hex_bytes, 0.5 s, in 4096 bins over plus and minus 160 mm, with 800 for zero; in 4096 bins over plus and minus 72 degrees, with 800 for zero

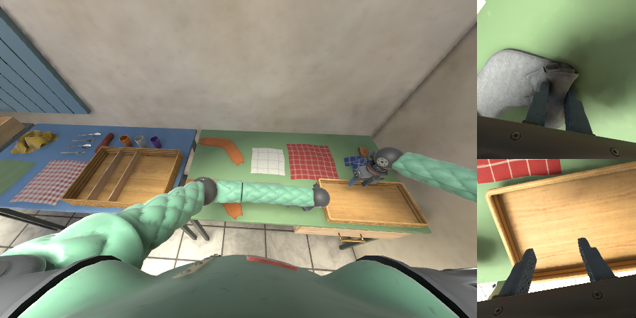R 588 705 386, 0 100 0, 100 0 0, 58. L 300 847 364, -23 91 34, 51 41 -76, 21. Base. Head 0 52. Camera 1667, 0 79 61, 100 1 0

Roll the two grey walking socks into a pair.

8008008008008008007927FE7DB81082A8027FFE95800800800800800
